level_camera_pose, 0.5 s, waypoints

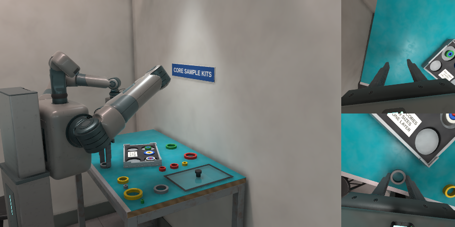R -342 590 1461, 0 100 0, 65 0 -76, 55. L -348 485 1846, 0 100 0, 84 0 -55, 64. Camera 612, 0 22 98, 100 1 0
R415648615500600500565500424055 L413621711500600500584500445064

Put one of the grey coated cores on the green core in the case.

R422634623500600500565500424043
